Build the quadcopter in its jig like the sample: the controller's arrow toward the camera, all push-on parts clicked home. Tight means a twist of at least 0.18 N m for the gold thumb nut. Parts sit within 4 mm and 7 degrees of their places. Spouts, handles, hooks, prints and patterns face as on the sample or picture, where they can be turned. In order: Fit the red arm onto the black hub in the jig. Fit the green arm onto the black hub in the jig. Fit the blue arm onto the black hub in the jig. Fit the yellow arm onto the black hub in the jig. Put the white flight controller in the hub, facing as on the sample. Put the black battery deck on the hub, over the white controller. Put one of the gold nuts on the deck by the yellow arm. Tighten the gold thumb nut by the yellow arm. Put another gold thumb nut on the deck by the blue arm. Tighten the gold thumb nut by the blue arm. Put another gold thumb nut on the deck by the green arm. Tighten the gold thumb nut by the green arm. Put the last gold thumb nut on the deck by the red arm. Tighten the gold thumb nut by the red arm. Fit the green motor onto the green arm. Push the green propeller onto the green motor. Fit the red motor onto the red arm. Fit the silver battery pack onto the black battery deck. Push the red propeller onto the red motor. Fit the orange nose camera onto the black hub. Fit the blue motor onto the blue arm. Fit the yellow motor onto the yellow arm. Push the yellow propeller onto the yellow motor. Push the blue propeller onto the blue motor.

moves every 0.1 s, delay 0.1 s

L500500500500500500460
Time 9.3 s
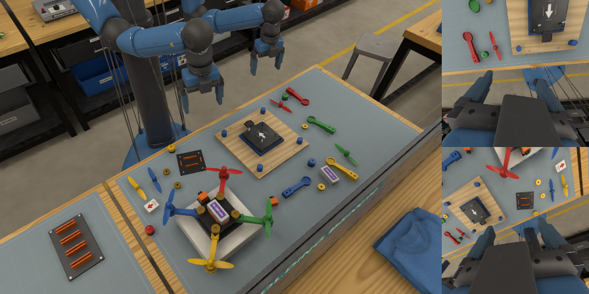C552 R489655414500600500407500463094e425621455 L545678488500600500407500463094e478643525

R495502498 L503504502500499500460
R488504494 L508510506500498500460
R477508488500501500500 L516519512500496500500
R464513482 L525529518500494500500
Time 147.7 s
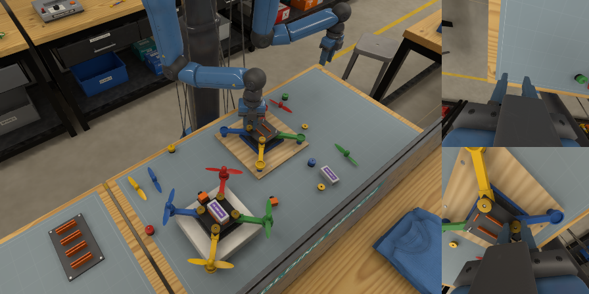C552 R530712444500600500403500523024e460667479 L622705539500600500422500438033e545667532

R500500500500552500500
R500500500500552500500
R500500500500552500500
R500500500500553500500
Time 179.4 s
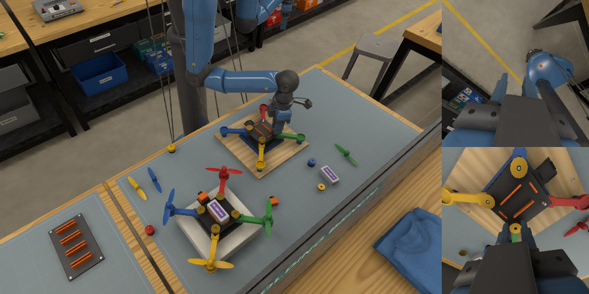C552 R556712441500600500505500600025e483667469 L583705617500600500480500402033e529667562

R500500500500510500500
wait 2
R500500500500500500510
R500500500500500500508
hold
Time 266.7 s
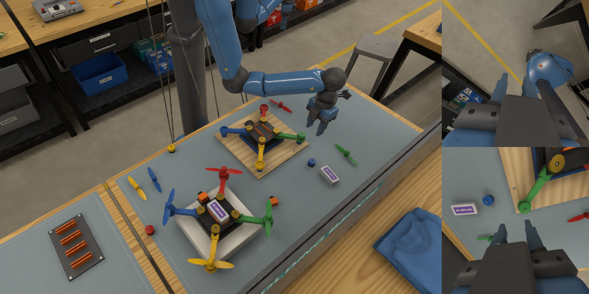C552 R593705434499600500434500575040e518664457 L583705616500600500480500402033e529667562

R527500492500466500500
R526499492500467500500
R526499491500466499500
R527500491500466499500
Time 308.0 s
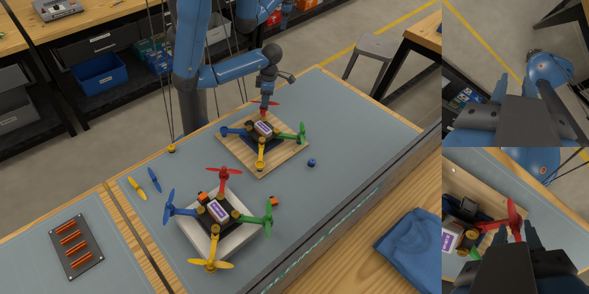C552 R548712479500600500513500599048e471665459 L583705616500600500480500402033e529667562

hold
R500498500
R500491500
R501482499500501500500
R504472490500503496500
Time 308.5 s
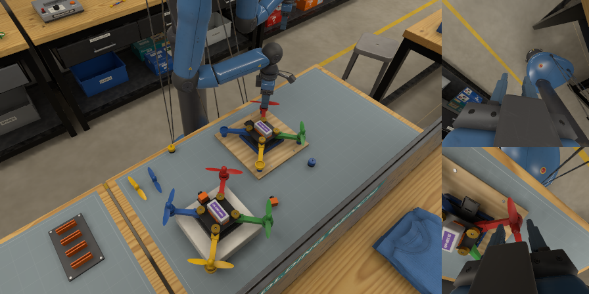C552 R548709479500600500513500599048e472665460 L583705616500600500480500402033e529667562

R507467479501506493500
R509476465501511494500
R512489454499514495500
R512496448498515497500
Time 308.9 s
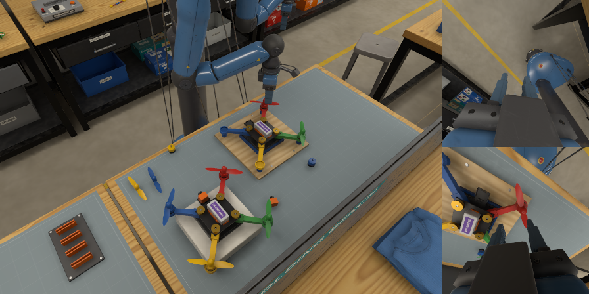C552 R552698468509600501525497597048e471665465 L583705617500600500480500402033e529667562

R511499447498516499500
R509500447498516499500
R506501447498516499500
R503501446498517500500
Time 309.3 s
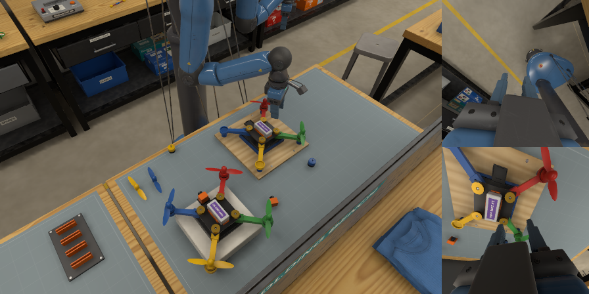C552 R557697445511599497547498588048e480666470 L583705617500600500480500402033e529667562

R502500446499517500500
R500500446499516499500
R498501446498516500500
R497501446498516500500
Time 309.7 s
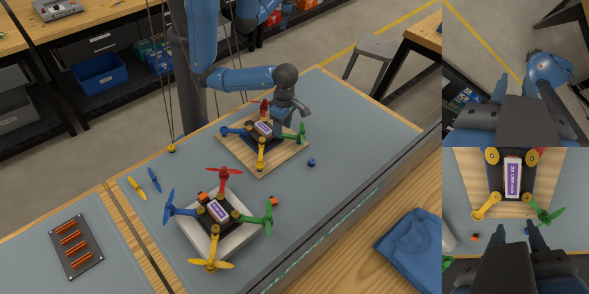C552 R557697421511599493568498573048e491668467 L583705616500600500480500402033e529667562

R496500447499516499500
R493500447499517499500
R491500447498517500500
R488501448499516500500
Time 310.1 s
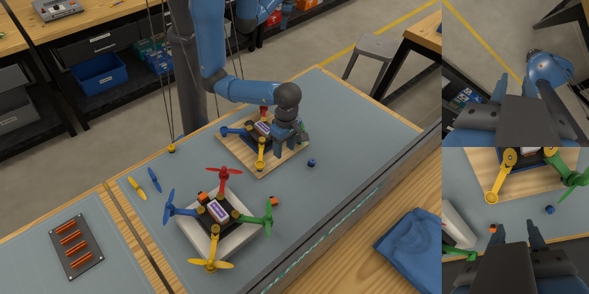C552 R555698398510599490584498554048e500667458 L583705616500600500480500402033e529667562

R486503450500515501500
R487513456503514503500
R489525464506512504500
R492534475504508503500
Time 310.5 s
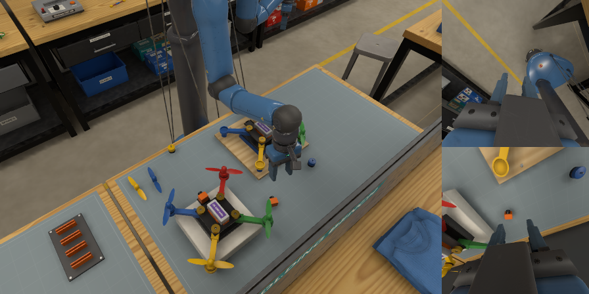C552 R550702377505600492594499534048e506664445 L583705617500600500480500402033e529667562

R495538485501504502500
R498532494499502501500
R499523499499501500500
R500512501
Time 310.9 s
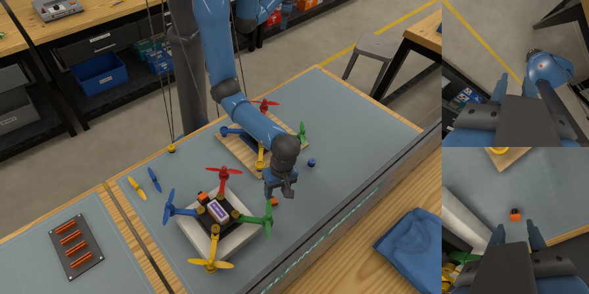C552 R548716371502600494596500529048e506664443 L583705616500600500480500402033e529667562

hold
hold
hold
R500505500502502500500
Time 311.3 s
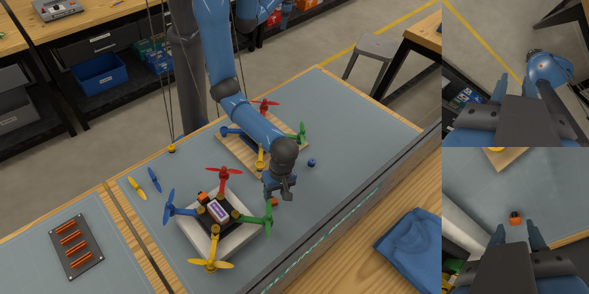C552 R548718371502600494596500528048e506664444 L583705616500600500480500402033e529667562

R500510500504503501500
R500515500504503501500
R500517500504503501500
R500515500
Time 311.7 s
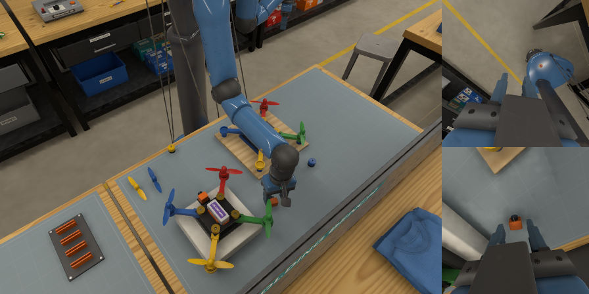C552 R548724371500600500597500524048e508663440 L583705616500600500480500402033e529667562

R500511500
R500506500
hold
hold
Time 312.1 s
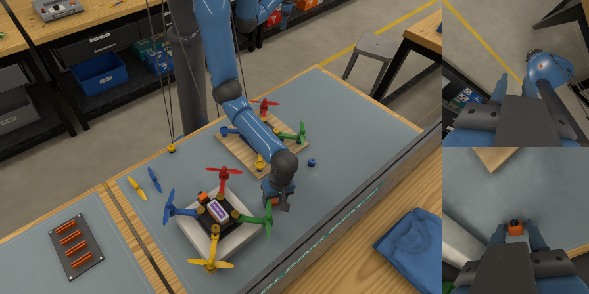C552 R548728371500600500597500524048e508663440 L583705617500600500480500402033e529667562

R500499500500500500460
R500500500500500500460
R500500500500500500460
hold
R500499501500500500460
R500500500500500500469
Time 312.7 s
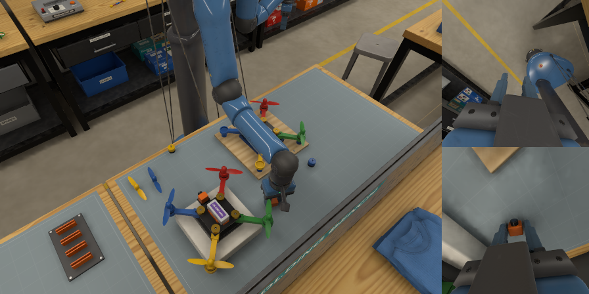C552 R548728371500600500597500523027e508663440 L583705616500600500480500402033e529667562

R500499500
R500491500
R500482500
R500469501
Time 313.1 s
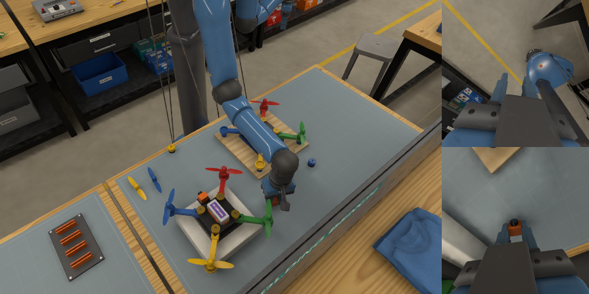C552 R548725371500600500597500523027e508663440 L583705616500600500480500402033e529667562

R499457504
R498453510500499500500
R497457518500497500500
R495473532500495500500
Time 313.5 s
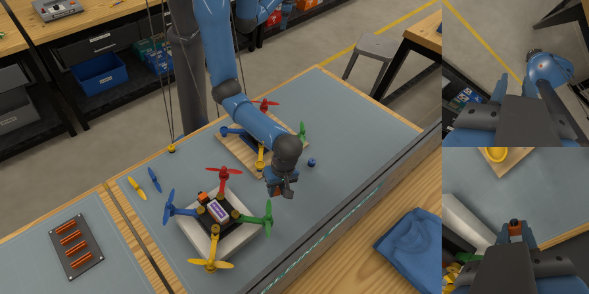C552 R547707374500600499597500525027e507664443 L583705616500600500480500402033e529667562

R492490544500494500500
R491499550500493500500
R491500551501493500500
R491500550501493500500
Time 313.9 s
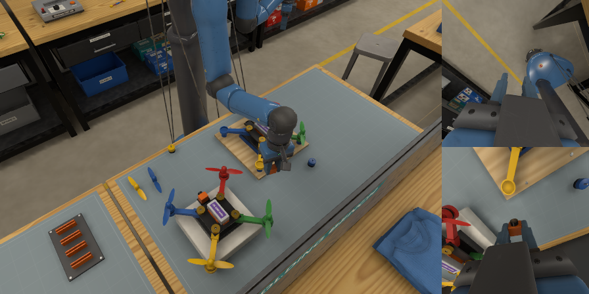C552 R544702394501600499594500534027e498667458 L583705616500600500480500402033e529667562

R492501549501493500500
R492501550501493500500
R491500550500493500500
R491500550500493499500
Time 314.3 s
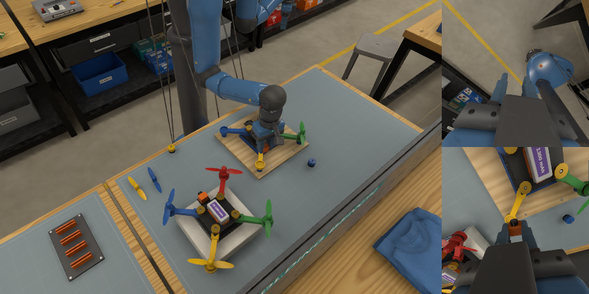C552 R540702416500600499590500544027e485667473 L583705616500600500480500402033e529667562

R492501550501493499500
R492501550501493500500
R492500549501493500500
R491501549501493500500
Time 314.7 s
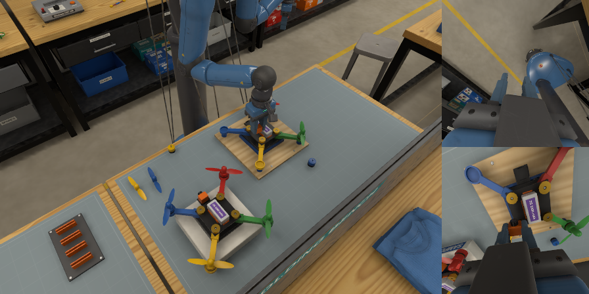C552 R535702438501600499584500554027e467663480 L583705617500600500480500402033e529667562

R492505547501494501500
R494518535501495501500
R497531522501497500500
R499531511
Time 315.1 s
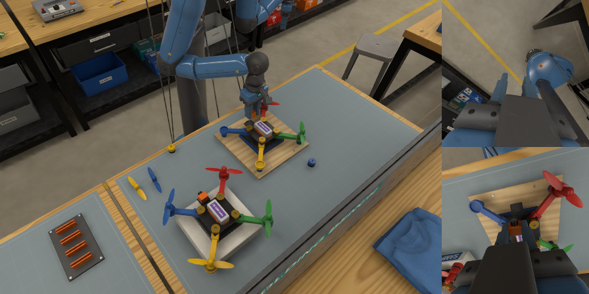C552 R532707455500600499579501561027e454658474 L583705617500600500480500402033e529667562

R500522504
R500511501
hold
hold
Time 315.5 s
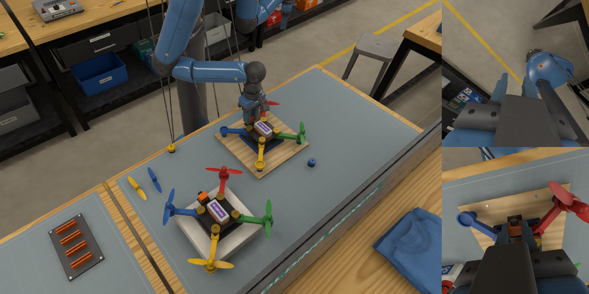C552 R532715457500600500579500561027e453658473 L583705616500600500480500402033e529667562

hold
R500502500
R499504501
R499505501
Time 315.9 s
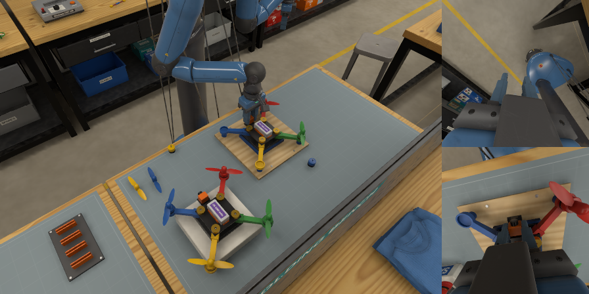C552 R531716457500600500579500561027e453658473 L583705616500600500480500402033e529667562

R500505500
R500504500
R500504500
R500503500
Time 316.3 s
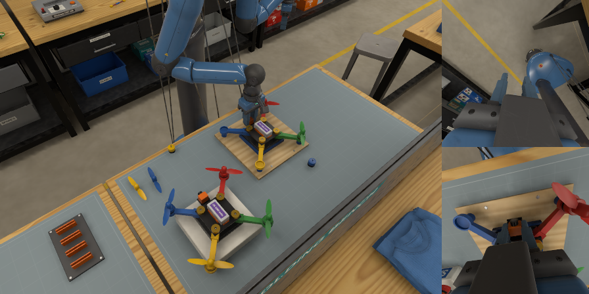C552 R531718457500600500579500561027e453658473 L583705617500600500480500402033e529667562

R500500500
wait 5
R500504500
R500507500
R500511500
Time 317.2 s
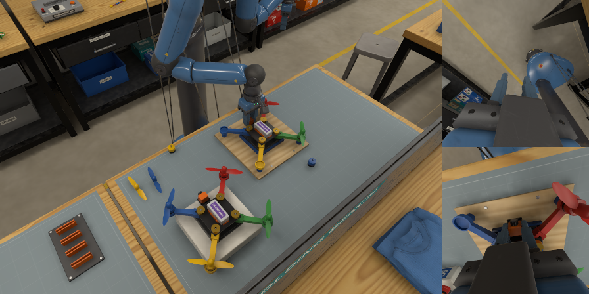C552 R531718457500600500579500561027e453658473 L583705617500600500480500402033e529667562

R500514500
R500514500501499500500
hold
R500507500
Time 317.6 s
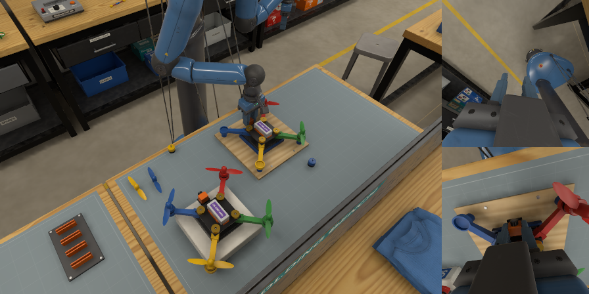C552 R531719457500600500579500561027e453658473 L583705617500600500480500402033e529667561

R500502500
R500500500
hold
R500500501
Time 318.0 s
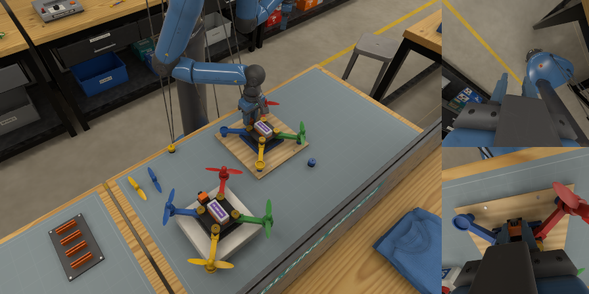C552 R531719457500600500579500561027e453658473 L583705616500600500480500402033e529668562

hold
hold
R500500500500500500519
hold
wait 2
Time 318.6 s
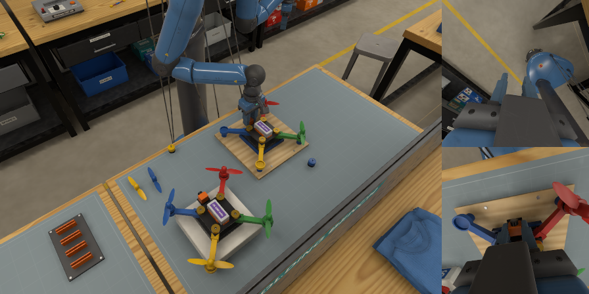C552 R531719457500600500579500561027e453658473 L583705617500600500480500402033e529667562

hold
hold
hold
hold
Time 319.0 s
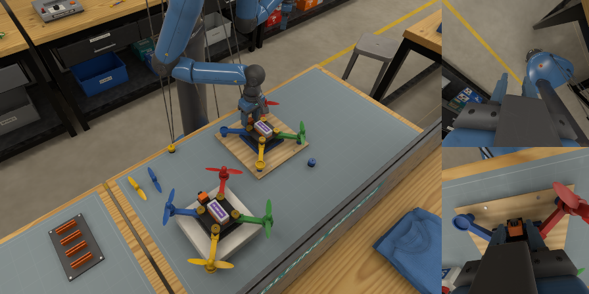C552 R531719457500600500579500561046e453658473 L583705616500600500480500402033e529667562

R500499500
R500492500
R501482500500501500500
R504470497500503500500
R510463492500507500500
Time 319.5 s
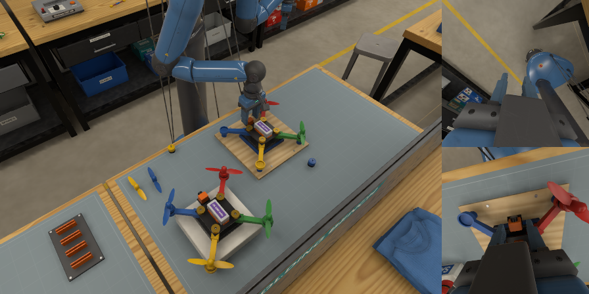C552 R532711457500600500580500560046e454658473 L583705616500600500480500402033e529667562

R522473482500516500500
R534488473500524500500
R539497469500528500500
R540499468500529500500
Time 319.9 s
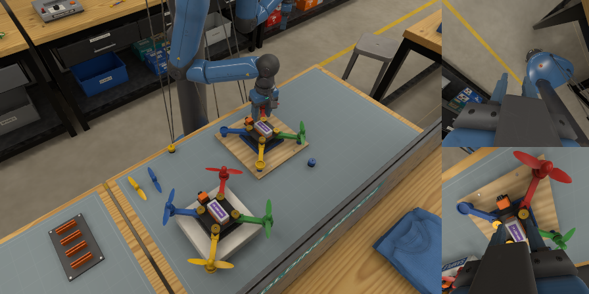C552 R545703447501600500595499531046e472665473 L583705617500600500480500402033e529667562

R540500468500528500500
R539500468500528500500
R539499469500528500500
R540499469500528500500
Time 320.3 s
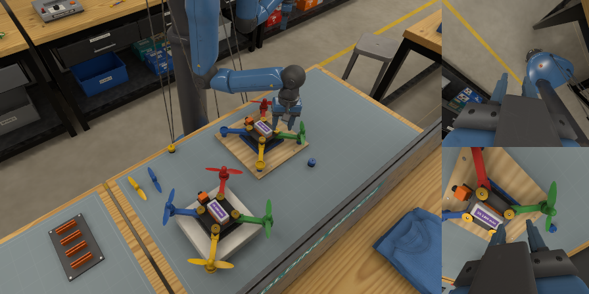C552 R563703433500600501599500487046e494668465 L583705616500600500480500402033e529667562

R540500469500529500500
R539500469499529500500
R538503469499527500500
R535509472500525499500
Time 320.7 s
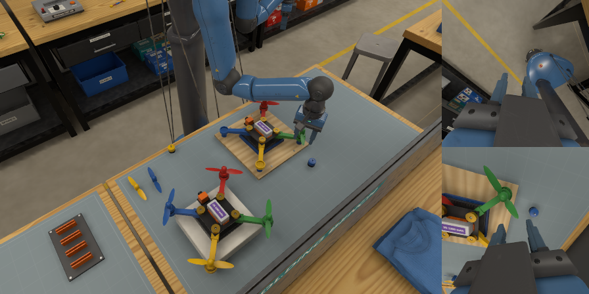C552 R581704419500600500584500446046e513665455 L583705616500600500480500402033e529667562

R524522481500518499500
R512533490499509499500
R504531496499504499500
R500522500
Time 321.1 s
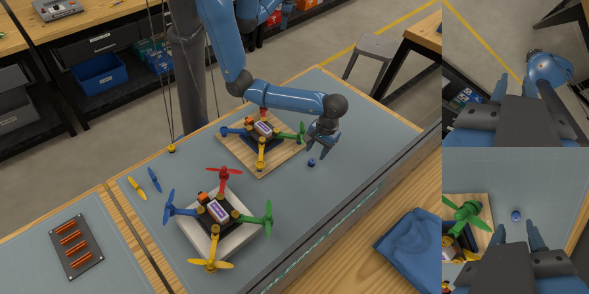C552 R589716413500600500573500431046e518663451 L583705616500600500480500402033e529667562

R499511501
R500504501500499500500
hold
hold
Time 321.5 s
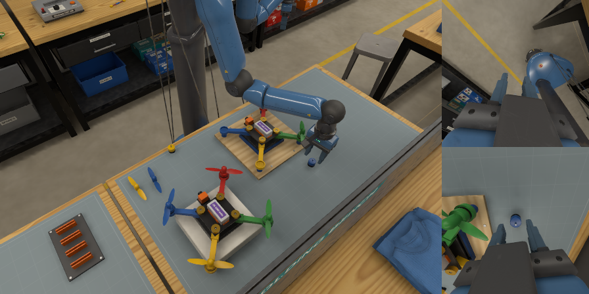C552 R589719414500600500573500432046e518663452 L583705617500600500480500402033e529667562

R499504500
R499509499
R499513499
R500514500
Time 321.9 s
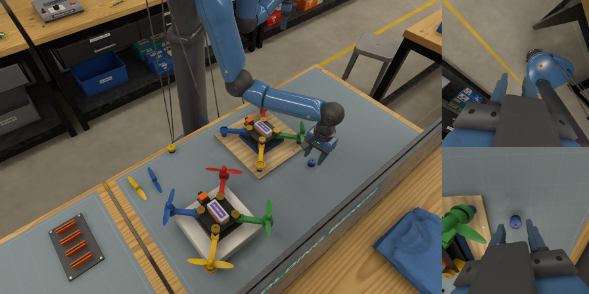C552 R589722413501600500573500432046e518663452 L583705617500600500480500402033e529667562

R500513500
R500510500
R499506500
hold
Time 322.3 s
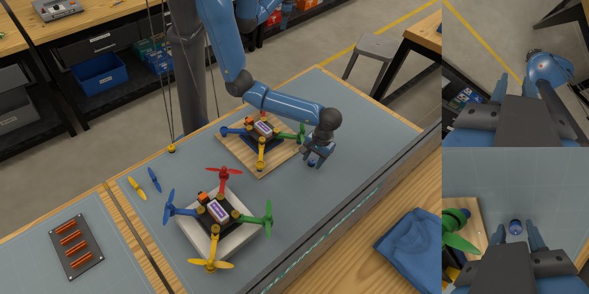C552 R589727413501600500573500432046e518663452 L583705616500600500480500402033e529667562

hold
R500499500
R500499500500501501500
hold
R500500500500500500460
